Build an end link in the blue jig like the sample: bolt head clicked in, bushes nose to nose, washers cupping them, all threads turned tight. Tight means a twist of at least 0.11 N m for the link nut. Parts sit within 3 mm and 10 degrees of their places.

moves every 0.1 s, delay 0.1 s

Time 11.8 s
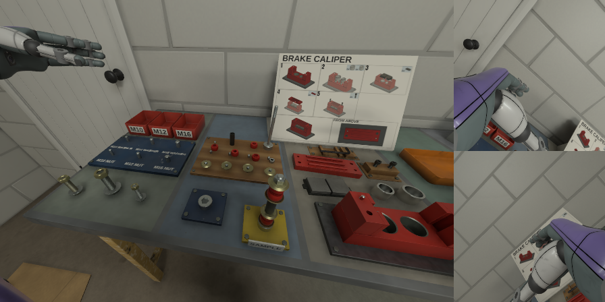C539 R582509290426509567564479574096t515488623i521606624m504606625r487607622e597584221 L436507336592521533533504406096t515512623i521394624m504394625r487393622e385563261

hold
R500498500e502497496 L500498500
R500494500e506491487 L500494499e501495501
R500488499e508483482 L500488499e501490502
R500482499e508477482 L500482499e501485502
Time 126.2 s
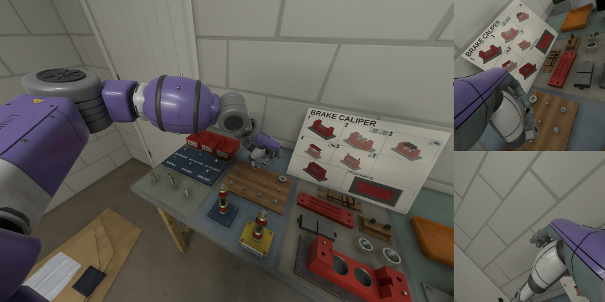C539 R587511304426509567564478574096t515488623i521606624m504606625r487607622e609574209 L528583336500600500408500461004t518467606i519441608m507455563r490458556e435523319

L452500488500482500500
L453501488499482501500e461500480
L454504489499482501500e465502479
L458506490499483501500e468505479
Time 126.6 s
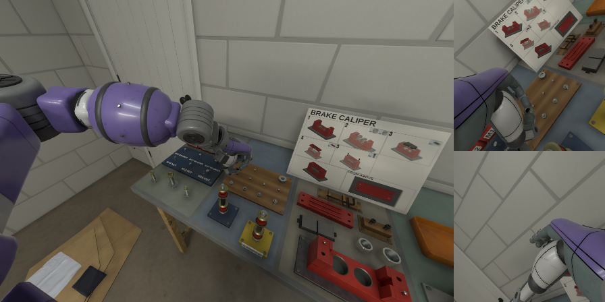C539 R587511304426509567564478574096t515488623i521606624m504606625r487607622e610574209 L508583331501600501422501437004t518467606i519441608m507455563r490458556e415523311

L465508491499485501500
L475507493500489500500
L487506497500494500500
hold
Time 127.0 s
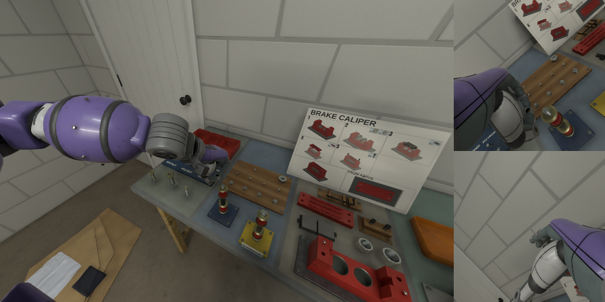C539 R587511304426509567564478574096t515488623i521606624m504606625r487607622e610574209 L494586328501600500436501423004t518467606i519441608m507455563r490458556e403526303

L501500500
hold
hold
L504501497
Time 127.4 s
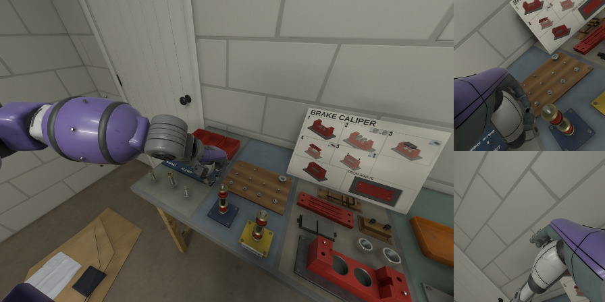C539 R587511304426509567564479574096t515488623i521606624m504606625r487607622e609574209 L494586328500600500436500423004t518467606i519441608m507455563r490458556e403526303

L508502493500500501500
L510503491
L510504492
L506504496
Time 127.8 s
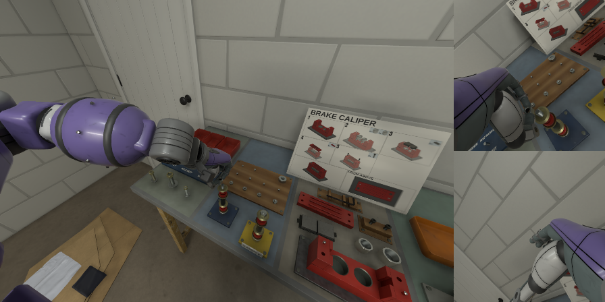C539 R587511304426509567564479574096t515488623i521606624m504606625r487607622e609574209 L497587325500600500436500423004t518467606i519441608m507455563r490458556e406527305

L502505498
L500505499
L500505499
L501503500
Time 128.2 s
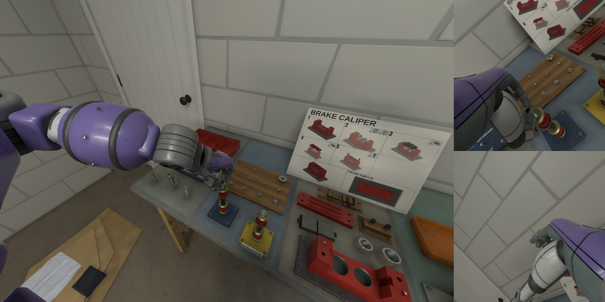C539 R587511304426509567564478574096t515488623i521606624m504606625r487607622e610574209 L498589324500600500436500423004t518467606i519441608m507455563r490458556e407527306

hold
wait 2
L499501500t501496498i501507497r500499499
L499501500500497500500t501495498
L499501499500483500500i501508496m500500499e511499508
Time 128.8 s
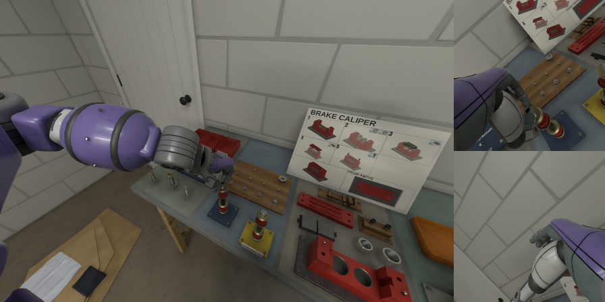C539 R587511304426509567564478574096t515488623i521606624m504606625r487607622e610574209 L498590324500600500436500423004t518467606i519441608m507455563r490457556e407528306

L500501499500468500500t500494497
L501500500500461500500
L500500500500462500500e537501520
L500501500500476500500
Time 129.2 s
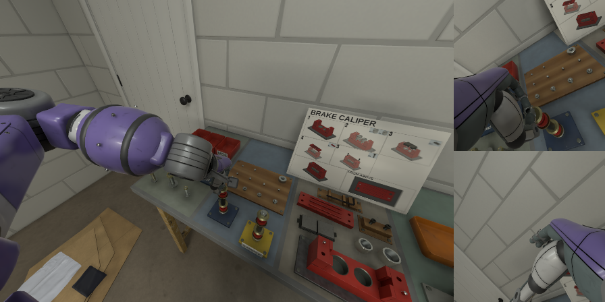C539 R587511304426509567564478574096t515488623i521606624m504606625r487607622e610574209 L498590324500600500471500404004t518467606i519441608m507455562r490457555e416529312

L500503500500494501500
L500504500500520501500
L500502501500541500500
L500501501500551500500e457496474
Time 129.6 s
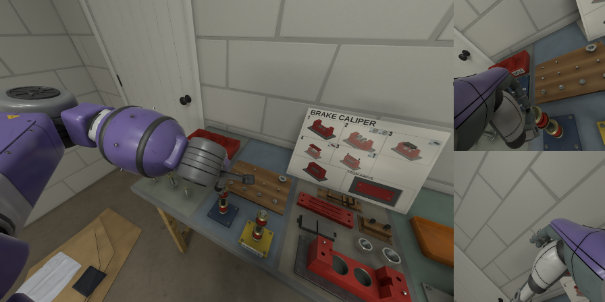C539 R587512304426509567564479574096t515488623i521606624m504606625r487607622e609574209 L498591324500600500480500402004t518467606i518441608m507455562r490457555e419529314

L500501501500552500500
L501501500499547499500e478491483
L501501500499542499500
L501501501500540499500
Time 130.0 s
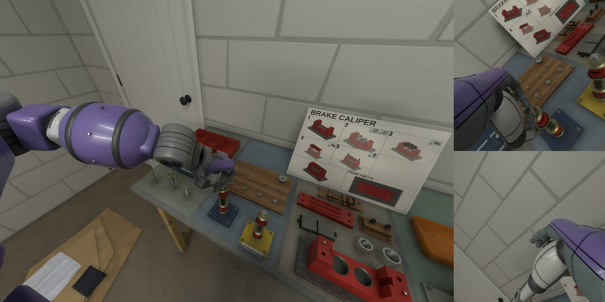C539 R587511304426509567564479574096t515488623i521606624m504606625r487607622e610574209 L498591324499600499416499446004t519467606i518441608m507455562r490457555e405525304

L501500501500538499500
L501500501500537499500e506496505
L501501501500538499500
L501500501500542499500
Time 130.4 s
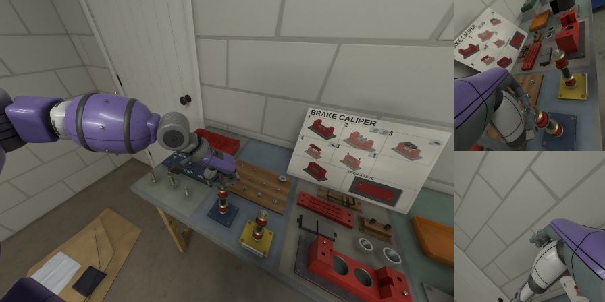C539 R587511304426509567564479574096t515488623i521606624m504606625r487607622e610574209 L499591324499600500400499493004t519467606i518441608m507455562r490457555e406524305

L502500500500546500500e524508517
L502500499500549500500
L502500499500552500500e539506522
L501501499500553500500
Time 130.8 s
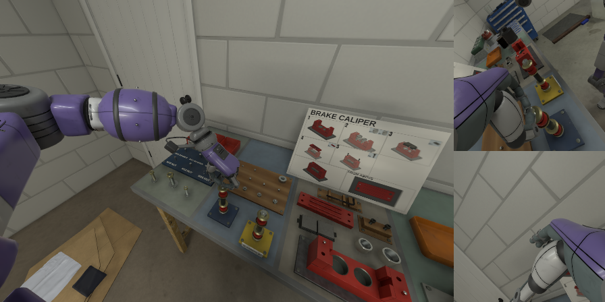C539 R587511304426509567564478574096t515488623i521606624m504606625r487607622e610574210 L499591324499600500417499555004t519467607i518441608m507455562r490457555e416528312

L501501498500553500500e546502519
L500501498500554500500
L500501499500554500500e545499512
L500501499501554501500
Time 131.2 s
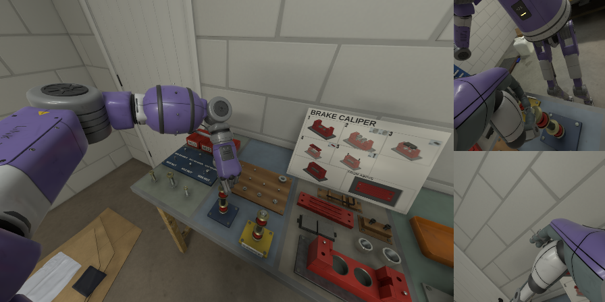C539 R587511304426509567564478574096t515488623i521606624m504606625r487607622e610574209 L500591324500600500480500598004t519467606i518441608m507455562r490457555e434529319

L499501499501553501500t499495498e535496505
L499501499501552500500
L499501499501550500500t499496498i501506497e526485501
L499501500501532501500t500499499i500502499
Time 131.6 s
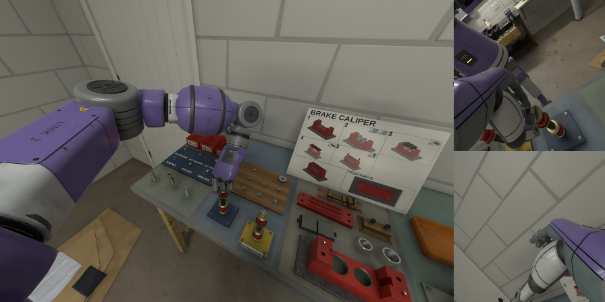C539 R587512304426509567564479574096t515488623i521606624m504606625r487607622e609574209 L499591323501600499555500584004t518467607i518441608m507455562r490457555e449528321

L499500501501512501500t500501500i500499500
Li500499500
Lt500502500i500498500
Lt500503500i500498500
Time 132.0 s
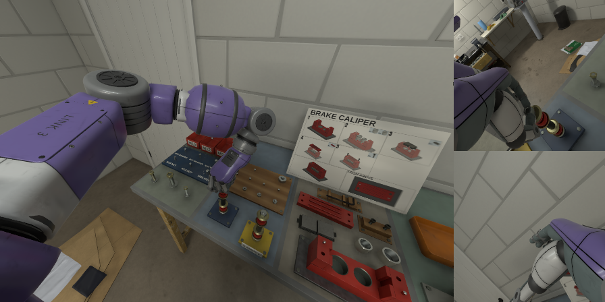C539 R587512304426509567564478574096t515488623i521606624m504606625r487607622e609574209 L499591323500600500576500565006t519468607i518440608m507455562r490457555e453525321

Lt500506502i500494500m500500502r500501502
Lt499503500i499495500m500501506r500501505
Lm500501508r500501505
Lt499499499m500501507r500501505
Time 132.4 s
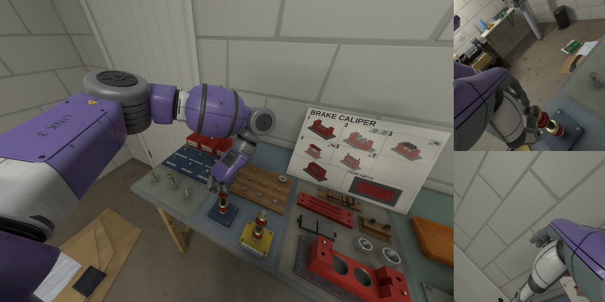C539 R587512304426509567564479574096t515488623i521606624m504606625r487607622e609574209 L499591323500600500576500565013t518473608i518435608m507456565r490458558e453525321

L500500500500496500500m500500505r500501505
L500500500500477500500m500500504r500501505e491500500
L500500501500456500500r500501503
L500499502500446500500e470503497
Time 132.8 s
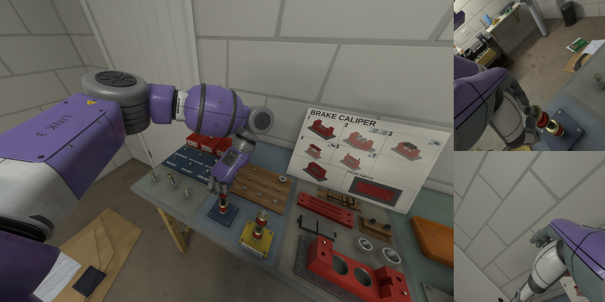C539 R587511304426509567564479574096t515488623i521606624m504606625r487607622e609574210 L499591323500600500566500575012t517472607i517434608m507457573r490459564e451525321

L500499502500443500500
L500500501500444500500e459501492
L500501500499444500500
L500499501500444499500e453496485
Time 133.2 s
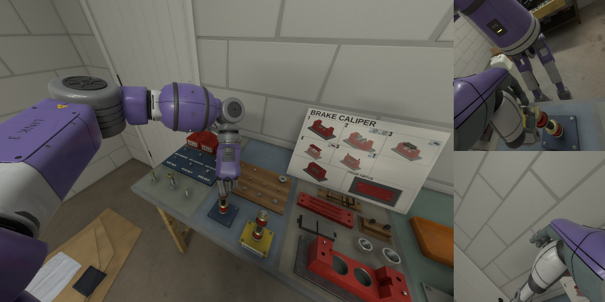C539 R587512304426509567564478574096t515488623i521606624m504606625r487607622e609574209 L499591324499600501490499600012t517472607i517434608m507457574r490460566e437526320

L499500501500444499500
L499500501500444500500
L499499500500446499500e463490478
L500499500500452499500
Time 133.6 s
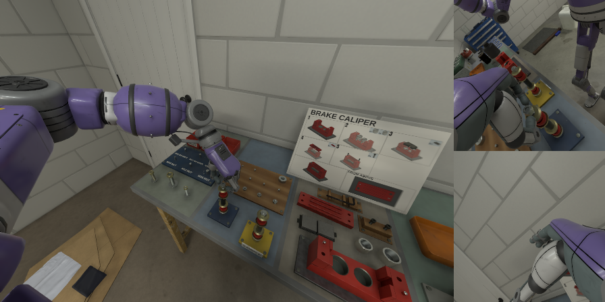C539 R587511304426509567564478574096t515488623i521606624m504606625r487607622e610574209 L499591324499600500420499560012t517472607i517434608m507457574r490460566e418525312

L500500500500460499500e484481486
L500501500500463500500
L499499500500465500500e491490491
L499499499500468500500e489506493
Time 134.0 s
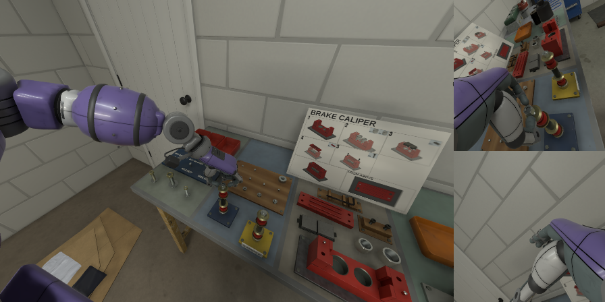C539 R587512304426509567564479574096t515488623i521606624m504606625r487607622e609574209 L499591324499600500400499499012t517472607i517434608m507457574r490460566e409517306

L499500499500468500500e491516496
L500500501500465500500
L500501501500460500500
L500500501501457500500
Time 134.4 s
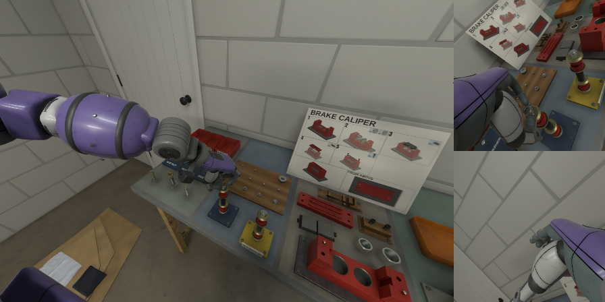C539 R587512304426509567564478574096t515488623i521606624m504606625r487607622e610574210 L499591324499600499412499452012t517472607i517434608m507457574r490460566e406521305

L500499501501452500500
L499500500500447500500
L500500500500445500500e551501528
L500500500500445501500
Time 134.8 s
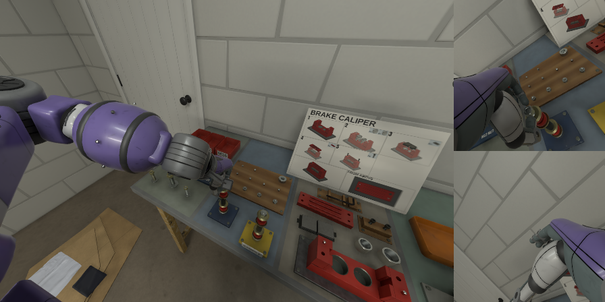C539 R587512304426509567564478574096t515488623i521606624m504606625r487607622e609574210 L498591324500600499465499406012t517472607i517434608m507457574r490460566e416524312

L500500499501462502500
L500499499501484502500
L499500500
hold
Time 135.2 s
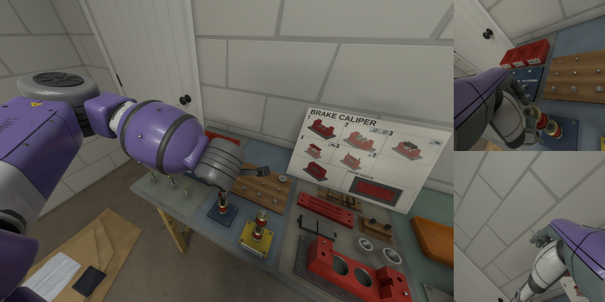C539 R587511304426509567564479574096t515488623i521606624m504606625r487607622e609574209 L498590324500600501518501402012t517472607i517434608m507457574r490460566e432524318

hold
hold
hold
Lt500497500i500504500
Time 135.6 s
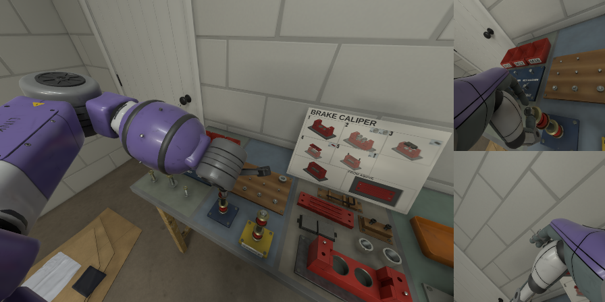C539 R587511304426509567564479574096t515488623i521606624m504606625r487607622e610574209 L498591324499600500518500402012t517472607i517434608m507457574r490460566e432524318

Lt500495500i501506500
hold
Lt500498500i501506500
Lt500503500i501506500
